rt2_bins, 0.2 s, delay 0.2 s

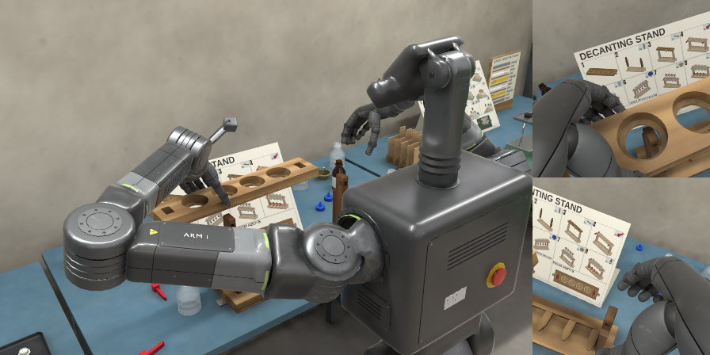R 440 -229 347, 0 42 -91, 100 0 0, 73, tips 15 3 124, 21 90 126, 4 91 125, -12 91 121, -28 92 108. L 449 182 338, 0 -42 -91, -100 1 0, 74, tips 17 1 125, 21 -88 126, 4 -88 126, -13 -88 122, -27 -90 109. Base. Camera -514 644 910, 76 -47 -45, -55 -84 -4

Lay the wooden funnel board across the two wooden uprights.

0 128 128 128 128 128 128 62 128 128 128 128 128 128 128 128 128 128 128 128 128 128 128 135 95 121 128 127 126 99 127 127 127 128 128 128 128 128 128 128 128 128 128 128 128 128 128 128
